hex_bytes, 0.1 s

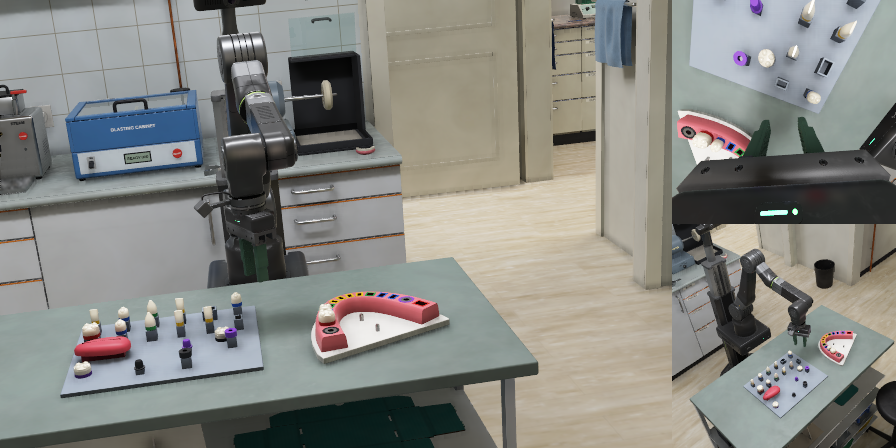R -200 580 1588, 0 100 0, -56 0 83, 39. Base. Camera 1567, -3 30 95, 100 8 0

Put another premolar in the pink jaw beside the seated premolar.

8648A98318047FE96AA4D800800800
